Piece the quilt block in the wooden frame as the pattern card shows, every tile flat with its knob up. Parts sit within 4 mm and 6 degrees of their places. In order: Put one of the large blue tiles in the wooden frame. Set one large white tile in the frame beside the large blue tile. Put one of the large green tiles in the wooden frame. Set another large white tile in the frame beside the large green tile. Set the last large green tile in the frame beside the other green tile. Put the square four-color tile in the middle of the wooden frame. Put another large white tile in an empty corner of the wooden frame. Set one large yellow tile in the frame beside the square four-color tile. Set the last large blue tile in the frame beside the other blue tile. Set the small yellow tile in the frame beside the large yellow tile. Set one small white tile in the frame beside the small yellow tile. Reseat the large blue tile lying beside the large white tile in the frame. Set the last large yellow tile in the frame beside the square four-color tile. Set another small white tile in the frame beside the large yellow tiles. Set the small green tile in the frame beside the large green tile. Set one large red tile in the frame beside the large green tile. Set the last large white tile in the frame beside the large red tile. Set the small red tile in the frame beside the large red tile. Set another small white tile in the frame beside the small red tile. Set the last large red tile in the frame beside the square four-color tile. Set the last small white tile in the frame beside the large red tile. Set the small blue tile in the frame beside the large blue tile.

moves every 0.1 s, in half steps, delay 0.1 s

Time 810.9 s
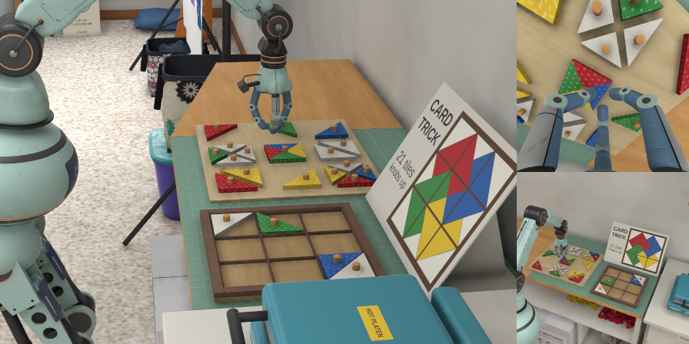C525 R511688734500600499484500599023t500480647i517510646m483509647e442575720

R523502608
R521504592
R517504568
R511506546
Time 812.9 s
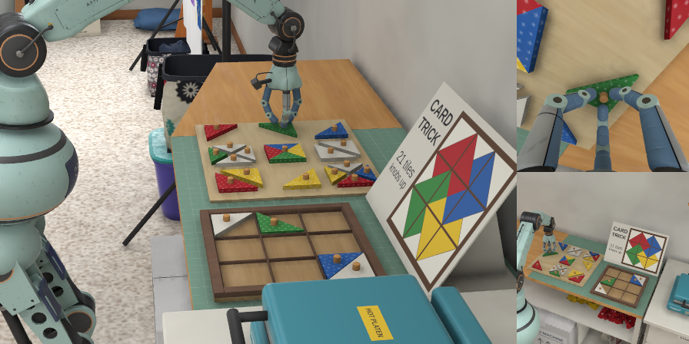C525 R517697764500600500484500599023t500481647i517510646m483509647e448591736

Rt500505500
Rt500505500i496498500m505497500
Rt500505500i496498500m505497500
Rt500505500i499500500m501500500
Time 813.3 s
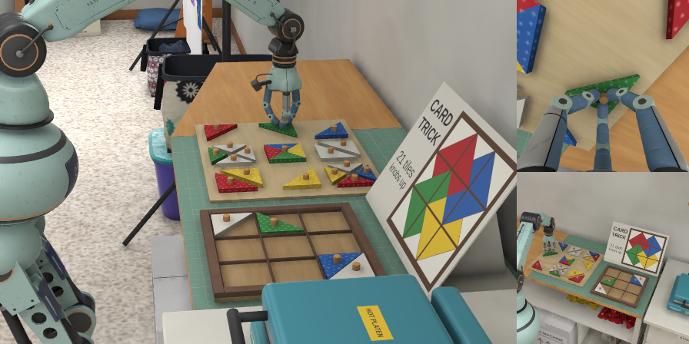C525 R517698764500600500484500599012t500487647i513507647m488507647e448592736

Rt500503499i496498498m505498498
Rt500508495i488493493m512493492
Rt500513492i482489488m519489487
Rt500514491i480489487m520488486
R500498500m519489488
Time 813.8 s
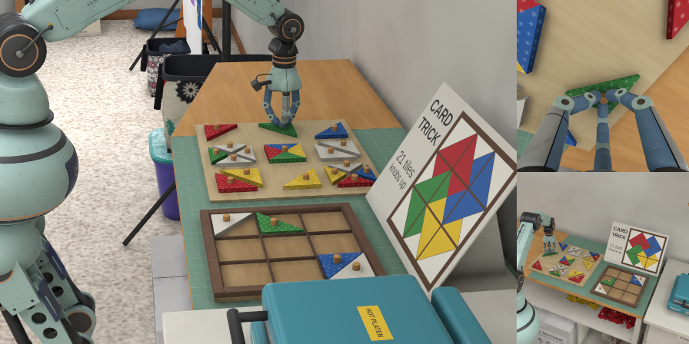C525 R517698764500600500484500599008t500489646i512506646m489506646e448592736

R500486500t500513493i481490488
R500474500
R500460496500502500500m519490488
R498452488500504500500
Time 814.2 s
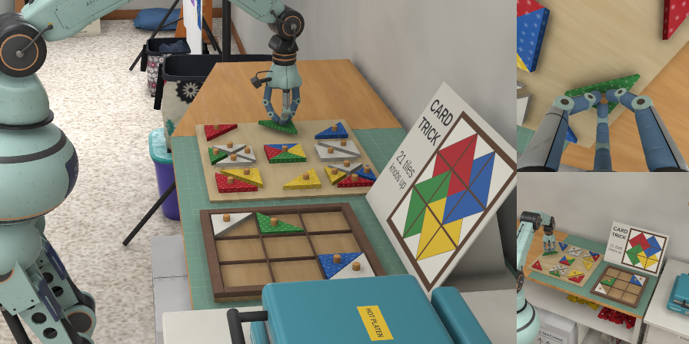C525 R517695764500600500484500599008t500489646i512506646m490505646e447590735

R496456466500510500500
R491466442500520500500
R487482414500528500500
R483494392500536500500
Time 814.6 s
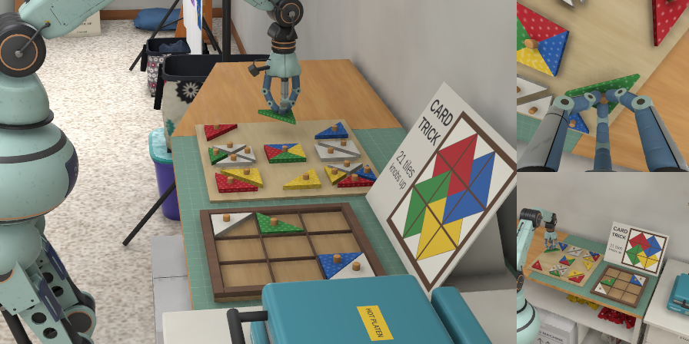C525 R516686757500600500492500600008t500489646i512506646m490506646e444583731

R480498378500540502500
R480498372498542502500
R480500372498542500500
R478500374500542500500
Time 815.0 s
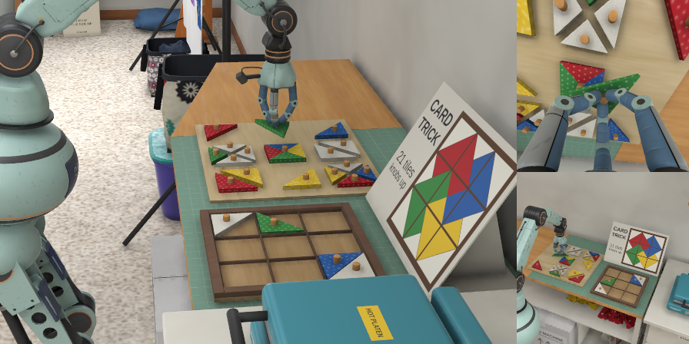C525 R512685731500600500521500598008t500489646i512506646m490506646e441574718

R478500374500542500500
R480500372498542500500
R480500372498542502500
R480500374498542502500
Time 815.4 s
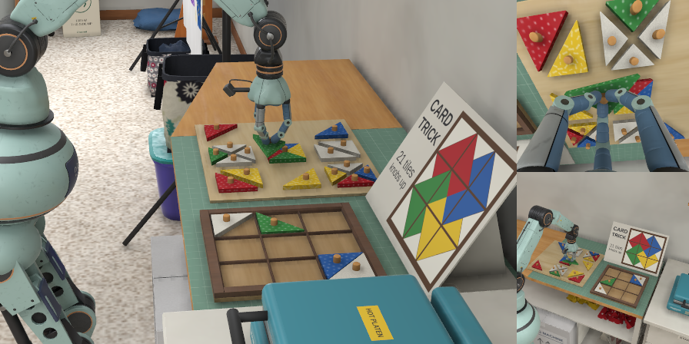C525 R507686703501600501551499586008t500489646i512506646m490506646e439570705

R480500374498542500500
R478500372498542500500
R478500374500542500500
R480500372500542500500
